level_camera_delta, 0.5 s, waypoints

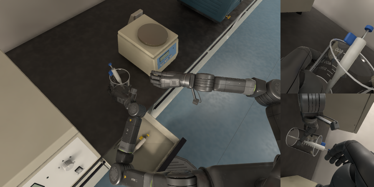R 147 654 467, -29 55 78, -93 4 -36, 56, tips 15 11 124, 21 82 125, 4 82 125, -12 82 122, -27 85 109. L -58 826 513, 2 41 91, 100 -4 -1, 96, tips 14 12 123, 21 -105 125, 5 -101 126, -12 -98 122, -28 -97 106. Camera 1114, 7 87 49, 100 -8 0

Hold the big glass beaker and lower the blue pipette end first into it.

R500500500500500500499t500499500i500500500m500501500r500500500l500500500 L373499486501465502489t500460501i499532504m500519500r500509501l500498500
